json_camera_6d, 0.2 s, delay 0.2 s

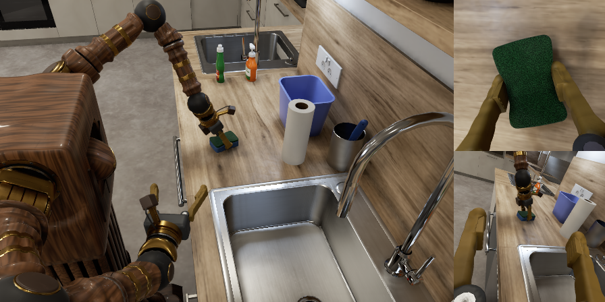R -110 92 787, 11 -59 80, 99 1 -13, 100. L -12 -42 1281, 39 55 74, 48 56 -67, 50. Camera 1730, 0 -76 -64
{"right": {"position": [-0.110, 0.092, 0.787], "rotation": [-0.065, -0.805, -0.590, 0.992, 0.013, -0.126], "gripper": 0.100}, "left": {"position": [-0.012, -0.042, 1.281], "rotation": [0.787, -0.616, 0.048, 0.482, 0.564, -0.670], "gripper": 0.050}}

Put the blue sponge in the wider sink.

{"right": {"position": [-0.110, 0.092, 0.788], "rotation": [-0.066, -0.807, -0.587, 0.992, 0.012, -0.128], "gripper": 0.100}, "left": {"position": [-0.040, -0.068, 1.314], "rotation": [0.787, -0.615, 0.050, 0.484, 0.565, -0.668], "gripper": 0.048}}
